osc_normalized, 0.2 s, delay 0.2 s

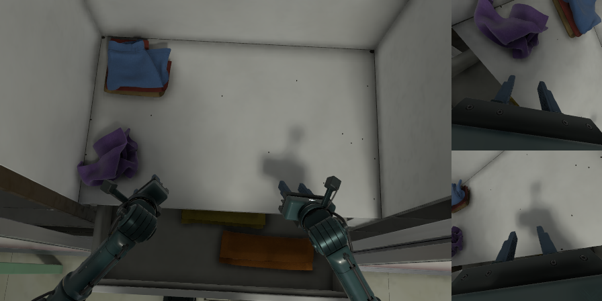R 442 -148 881, 60 22 -77, -2 -96 -29, 42. L 431 205 864, 52 10 -85, 61 -75 28, 48. Base. Camera 237 15 1916, 27 0 -96, 5 -100 1

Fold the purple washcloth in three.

[0.000, 0.000, 0.000, 0.000, 0.000, 0.000, 0.24, 0.016, 0.042, -0.016, -0.086, 0.026, 0.167, 0.14, 0.000, 0.000, 0.000]
